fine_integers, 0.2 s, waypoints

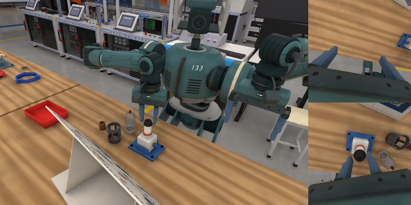R 379 9 143, 1 1 -100, 38 -93 0, 37. L 347 318 244, 0 0 -100, 0 -100 0, 110. Base. Camera 852 328 560, -72 -46 -52, -56 82 6
37935,912,14273,-30796,-6011,-104,3653,34677,31845,24415,-31412,-20,-5,11000,0,0,0

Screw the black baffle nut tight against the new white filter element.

37909,922,14247,-30033,-9061,-87,0,34670,31844,24422,-31415,-19,-7,11000,3,7,-1
